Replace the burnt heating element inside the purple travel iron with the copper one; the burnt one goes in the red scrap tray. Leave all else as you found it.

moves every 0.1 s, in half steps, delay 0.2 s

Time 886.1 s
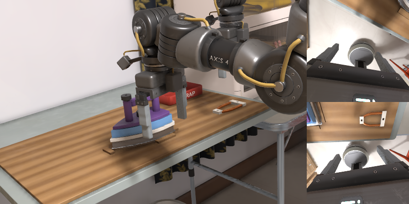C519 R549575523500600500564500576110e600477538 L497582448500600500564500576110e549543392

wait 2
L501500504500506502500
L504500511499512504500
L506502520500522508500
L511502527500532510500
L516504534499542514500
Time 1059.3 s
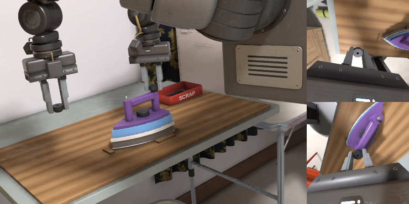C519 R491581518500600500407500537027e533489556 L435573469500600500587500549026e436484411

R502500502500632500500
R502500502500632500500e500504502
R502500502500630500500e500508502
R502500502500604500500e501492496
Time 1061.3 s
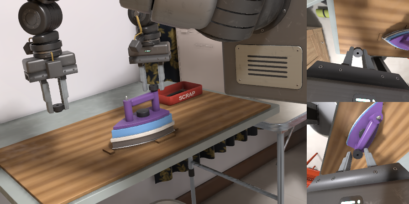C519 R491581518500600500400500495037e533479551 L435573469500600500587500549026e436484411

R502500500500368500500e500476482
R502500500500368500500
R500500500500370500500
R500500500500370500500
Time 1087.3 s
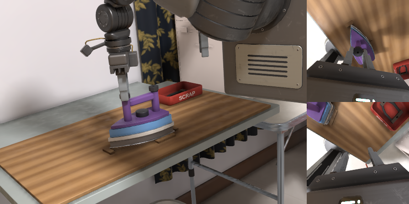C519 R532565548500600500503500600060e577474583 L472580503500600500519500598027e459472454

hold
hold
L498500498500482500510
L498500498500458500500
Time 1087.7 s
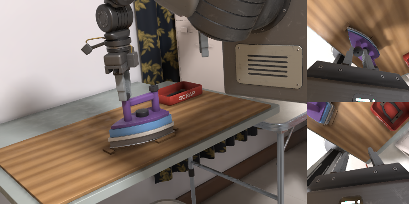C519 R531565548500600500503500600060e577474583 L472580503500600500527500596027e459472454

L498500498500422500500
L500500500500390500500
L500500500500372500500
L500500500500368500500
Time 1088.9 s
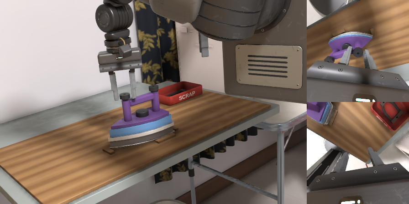C519 R531565548500600500503500600060e577474583 L471580503500600500404500472037e451484451

L502500500500368500500
L500500500502368500500e493514497
L498500498502370500500e498498498
L500500498500368500500
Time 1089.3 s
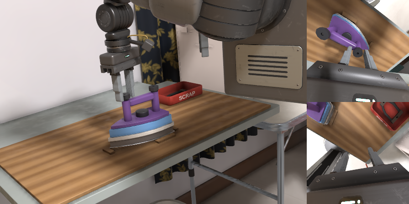C519 R531565548500600500503500600060e577474583 L472580503500600500462500408037e449489451

L502500498500368500500e500500500
L500500500500370500500e502498500
L500500500500370500500e502498500
L500500500500368500500e502496500
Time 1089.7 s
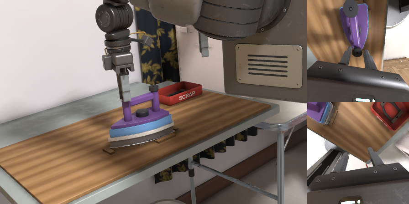C519 R531565548500600500503500600060e577474583 L472581503500600500548500412037e449488451

L500500500500368500500
L500498500500368500500e498504500
L500500500500368500500e500498500
L500500500500376500500
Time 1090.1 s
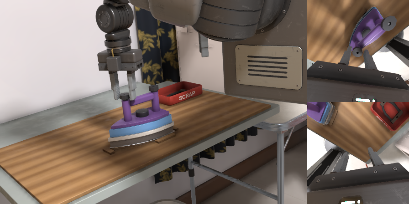C519 R531565548500600500503500600060e577474583 L472580503500600500598500482037e449489451

L500500500500418500500
L500500500502464500500
hold
hold
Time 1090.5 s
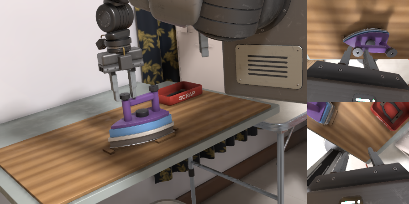C519 R531565548500600500503500600060e577474583 L471580503500600500587500549037e449490451

hold
L500500500500518500463e504490501
L500500500500542500500
L500498498498578500500
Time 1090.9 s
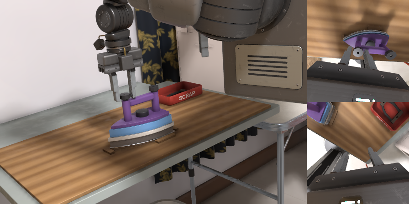C519 R531565548500600500503500600060e577474583 L471581503500600500587500550037e449489451

L502500498498608500500
L500500498498626500500e511476504
L502500498500630500500
L502500498500632500500
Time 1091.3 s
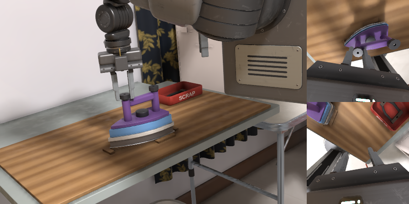C519 R531565548500600500503500600060e577474583 L471581503500600500600500495028e450486451

L502500498498632500500e515474505
L502500498498630500500
L502500498500630500500
L502500498500632500500e517474507
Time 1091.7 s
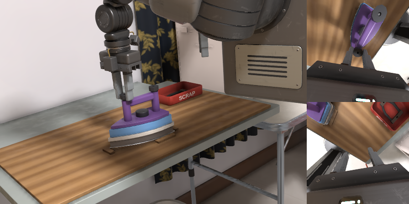C519 R531565548500600500503500600060e577475583 L471581503500600500559500419028e453481452

L502500498498632500500
L502500498498634500500
L503500496500632500500
L503500496500630502500
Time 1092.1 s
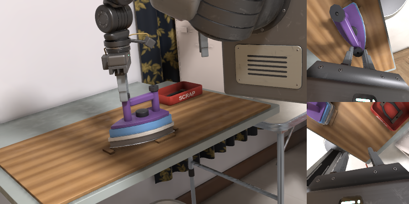C519 R531565548500600500503500600060e577474583 L471581503500600500474500403028e456476453

L503500496498632502500e511490506
L502500498498634502500
L500500498498632502500e502500502
L500500498500630500500e498502500
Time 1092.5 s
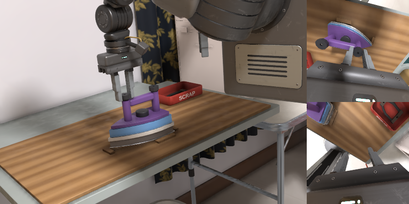C519 R531565548500600500503500600060e577474583 L471581503500600500408500460028e458474454

L501500496500630500500e498504500
L500500498500632502500e500502500
L500500498500632502500e498504500
L500500498500632500500
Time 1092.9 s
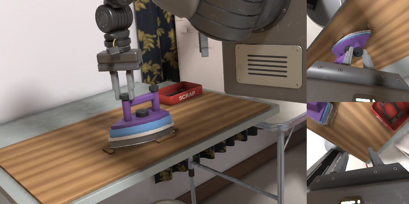C519 R531565548500600500503500600060e577474583 L472581503500600500411500545028e458474453

L500500498500630500500e500500500
L500500498500630500500
L500500498500622500500
L500500498500584500500
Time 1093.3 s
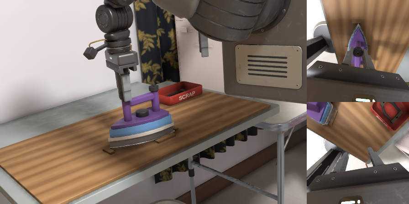C519 R531565548500600500503500600060e577474583 L472581503500600500479500598028e458474454

L500498498500536500500
hold
hold
hold
